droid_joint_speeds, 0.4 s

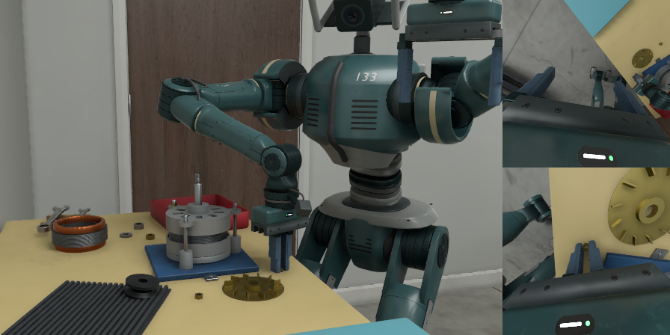R joints 90 11 -111 104 -95 70 16, 362 13 13, 1 0 -100, 98 -21 0, 12. L joints 141 52 -122 83 -62 104 -154, 455 352 356, 0 0 -100, 0 -100 0, 110. Torso joints 356. Base. Camera 1206 612 381, -77 -61 -17, -62 78 1

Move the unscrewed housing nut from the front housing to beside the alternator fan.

[0.00, 0.00, 0.00, 0.00, 0.00, 0.00, 0.00, 0.77, 0.00, 0.00, 0.00, 0.00, 0.00, 0.00, 0.00, 0.00, 0.000, 0.000, 0.000, 0.000]
